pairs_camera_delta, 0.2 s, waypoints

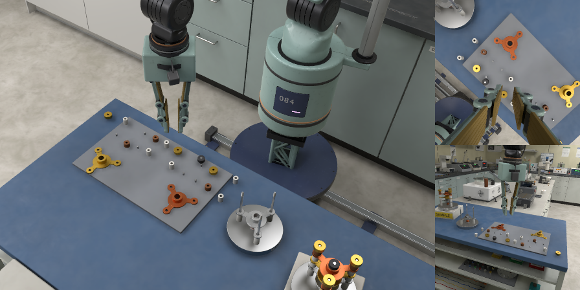R -115 -59 1292, -3 70 71, -100 0 -4, 24. Base. Camera 1939, 4 -69 -73

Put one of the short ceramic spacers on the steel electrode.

position x=-41 y=-21 z=+37 rotation rx=+0.8 ry=-0.5 rz=+0.6 | base forward=+0 left=+0 turn_left=+0.0
